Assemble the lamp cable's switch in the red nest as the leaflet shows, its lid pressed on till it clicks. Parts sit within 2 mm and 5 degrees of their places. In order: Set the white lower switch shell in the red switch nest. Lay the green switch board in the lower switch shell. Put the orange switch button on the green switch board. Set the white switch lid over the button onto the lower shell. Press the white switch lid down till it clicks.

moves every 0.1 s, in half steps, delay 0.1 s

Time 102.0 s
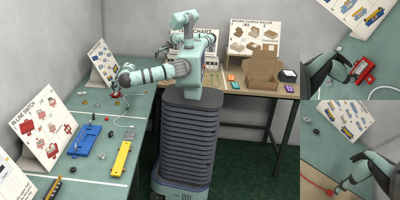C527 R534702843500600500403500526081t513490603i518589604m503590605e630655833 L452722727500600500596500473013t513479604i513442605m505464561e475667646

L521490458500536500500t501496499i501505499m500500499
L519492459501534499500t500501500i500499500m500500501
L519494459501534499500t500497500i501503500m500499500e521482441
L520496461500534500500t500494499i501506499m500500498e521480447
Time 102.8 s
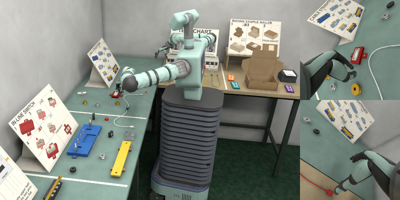C527 R534702843500600500403500526081t513490603i518589604m503590605e630655833 L460719710499600500569500427001t513471603i514450604m505464560e483660620

L519498462501534499500
L519498462500534500500
L519498462499536499500
L519498462499536499500
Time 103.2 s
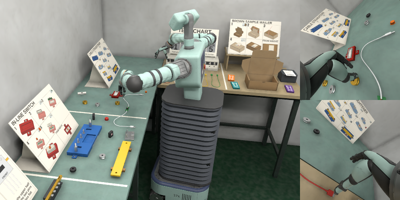C527 R534702843500600500403500526081t513490603i518589604m503590605e630655833 L464719703500600501550500413009t512476605i513445606m505463562e489656611

L520498461500536500500
L520500461500536500500
L521502458500536500500
L522506457500536500500
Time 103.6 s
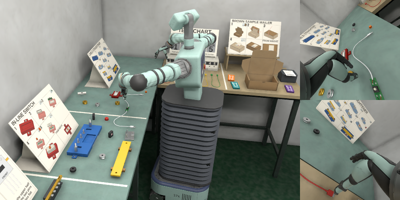C527 R534702843500600500403500526081t513490603i518589604m503590605e630655833 L468719694500600500522500402009t512476605i513445606m505463562e494652605

L522512457500534500500
L521516458500532500500
L515520472500524500500
L507522487500514500500
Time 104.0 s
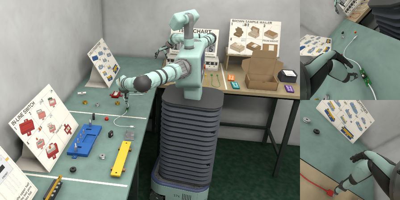C527 R534702842500600500403500526081t513490603i518589604m503590605e630655833 L473722684500600501496501400009t512476605i513445606m505463562e499651601

L503518494
L503508497
hold
hold
